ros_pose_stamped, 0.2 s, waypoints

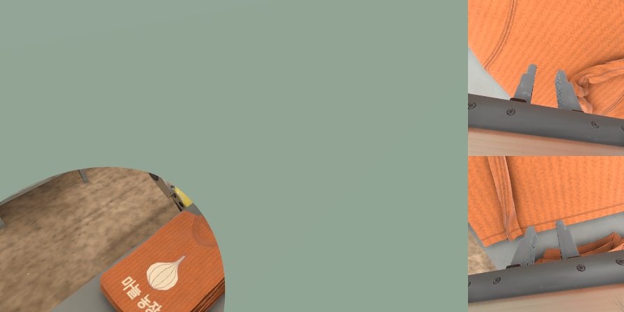R 473 -251 59, 10 1 -100, 100 0 10, 30. L 598 245 85, 11 0 -99, -90 -42 -10, 30. Base. Camera 1041 -764 750, -58 60 -56, 75 66 -8
right_pose: {position: {x: 0.4735, y: -0.2509, z: 0.0587}, orientation: {x: 0.707, y: 0.705, z: 0.036, w: 0.032}}
right_gripper: {position: 0.0301}
left_pose: {position: {x: 0.5975, y: 0.2451, z: 0.0848}, orientation: {x: -0.842, y: 0.537, z: -0.047, w: 0.032}}
left_gripper: {position: 0.0298}
base: {forward: 0.0000, left: 0.0000, turn_left: 0.000}

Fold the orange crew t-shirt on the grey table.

right_pose: {position: {x: 0.4635, y: -0.2517, z: 0.0647}, orientation: {x: 0.707, y: 0.706, z: 0.036, w: 0.032}}
left_pose: {position: {x: 0.5834, y: 0.2460, z: 0.0928}, orientation: {x: -0.905, y: 0.425, z: -0.030, w: 0.018}}
